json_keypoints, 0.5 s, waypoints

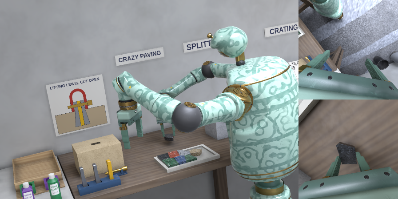R 557 -302 855, 0 -1 -100, 95 30 0, 47. L 417 422 1108, 0 0 -100, 0 100 0, 110. Base. Camera -211 1687 1608, 38 -89 -25, -92 -36 -14
{"right": {"points": [556.3, -300.8, 975.0, 524.8, -311.6, 855.0, 588.6, -291.7, 855.0]}, "left": {"points": [416.7, 421.8, 1227.5, 416.5, 486.6, 1107.4, 416.6, 356.6, 1107.6]}, "base": [0.0, 0.0, 0.000]}

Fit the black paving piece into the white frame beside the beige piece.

{"right": {"points": [486.5, -234.4, 1002.7, 460.9, -221.5, 882.7, 511.5, -247.6, 882.6]}, "left": {"points": [416.3, 422.1, 1227.5, 416.2, 487.0, 1107.4, 416.3, 357.0, 1107.6]}, "base": [0.2, 0.1, 0.000]}
